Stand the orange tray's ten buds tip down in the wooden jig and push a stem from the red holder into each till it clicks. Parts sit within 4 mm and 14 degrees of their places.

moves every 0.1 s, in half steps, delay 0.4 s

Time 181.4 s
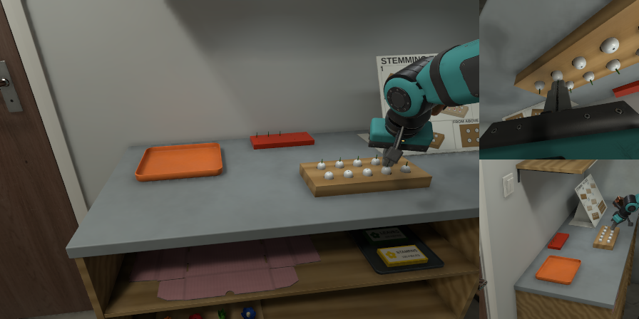C526 R585578403516586548405500531001

R500504498
R500506498
R500504498500500500513
hold
hold
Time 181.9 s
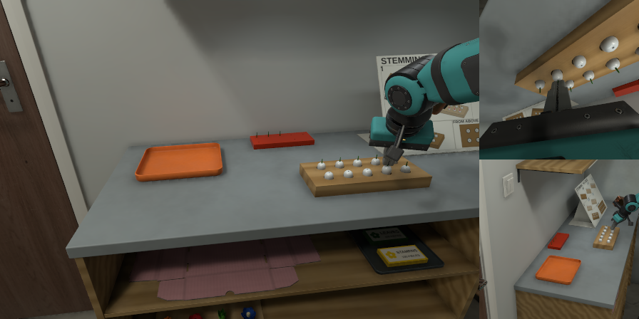C526 R585578403516586548405500531001

hold
R500496498
R500486498
R500472502
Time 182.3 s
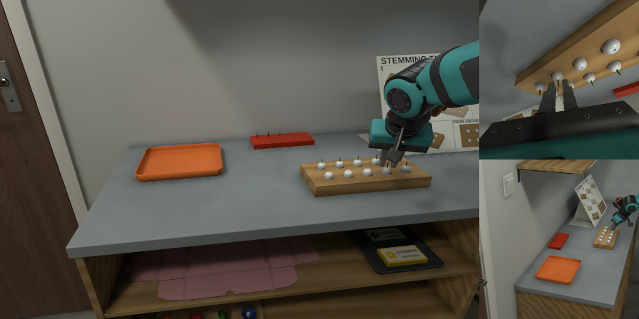C526 R585579403516586548405500531014

R490456514
R477444533
R454446563
R435454588
R421470604
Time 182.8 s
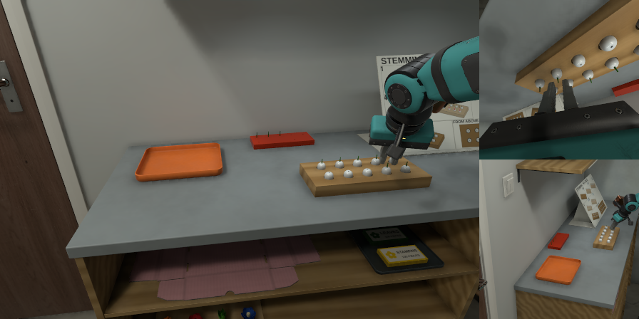C526 R585576403516587548405500531014

R417480610
R415490612
R415494612502502502500
R417500612
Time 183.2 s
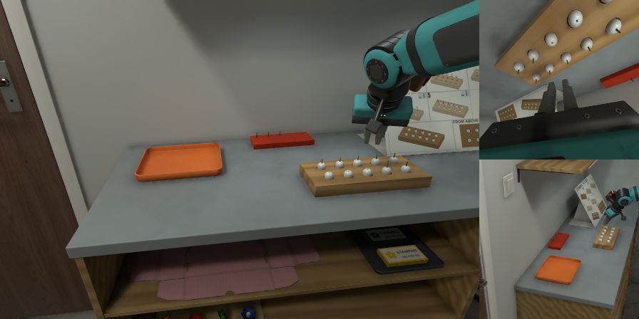C526 R576567416516587547405500531014

R417504612
R418510612
R416514610
R418520610
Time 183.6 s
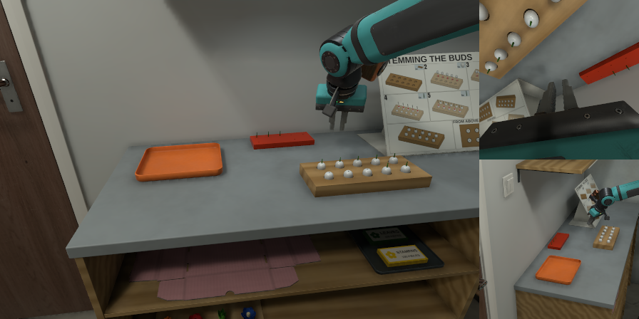C526 R560565436516587547405500532014

R420526608
R426534600502500500500
R434540585
R455538559
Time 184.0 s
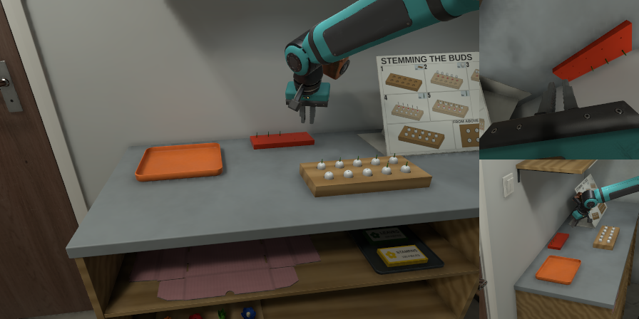C526 R543568460516587547405500533014

R474530534
R490516512
R498506502
hold
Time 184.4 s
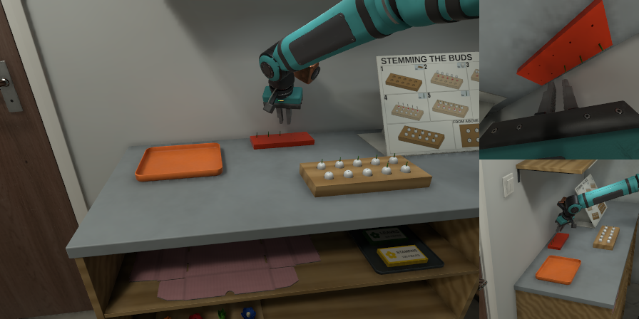C526 R532574475517587547406500533014

hold
hold
R500502498
R500506498
